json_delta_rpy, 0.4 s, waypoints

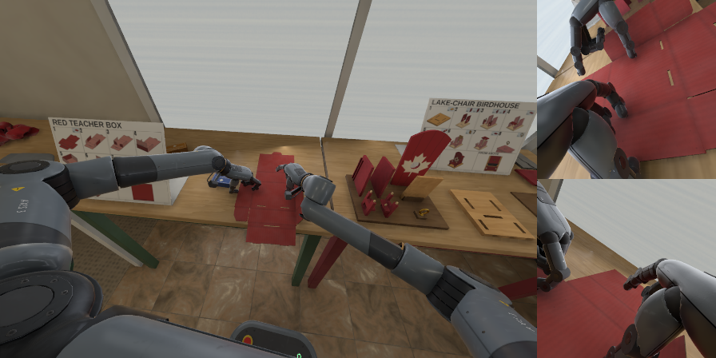R 631 57 40, 29 34 -89, 83 38 42, 63, tips 16 -7 123, 28 99 125, 6 44 75, -13 40 67. L 580 204 2, 3 -4 -100, -48 88 -5, 34, tips 16 -11 109, 27 -78 108, 6 -44 75, -13 -40 67. Base. Head 11 46. Camera 127 17 564, 68 14 -72, 20 -98 0

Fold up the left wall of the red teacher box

{"right": {"position": {"x": 0.8, "y": -0.7, "z": -7.1}, "rotation": {"roll": 0.6, "pitch": -0.3, "yaw": -0.2}, "grip": 0.66, "thumb": {"thumb_x": 2.3, "thumb_y": -1.4, "thumb_z": -0.1}, "index": {"index_x": -0.6, "index_y": 0.0, "index_z": 0.0}, "middle": {"middle_x": 0.0, "middle_y": 0.0, "middle_z": 0.1}, "ring": {"ring_x": 0.0, "ring_y": 0.0, "ring_z": 0.1}}, "left": {"position": {"x": 0.6, "y": -4.4, "z": 12.6}, "rotation": {"roll": -2.9, "pitch": -1.2, "yaw": 1.1}, "grip": 0.29, "thumb": {"thumb_x": 3.8, "thumb_y": -5.3, "thumb_z": -2.3}, "index": {"index_x": 0.5, "index_y": -0.1, "index_z": 0.1}, "middle": {"middle_x": 0.0, "middle_y": 0.0, "middle_z": -0.6}, "ring": {"ring_x": 0.0, "ring_y": 0.0, "ring_z": -0.6}}, "base": {"forward": 0.0, "left": 0.0, "turn_left": -0.1}}
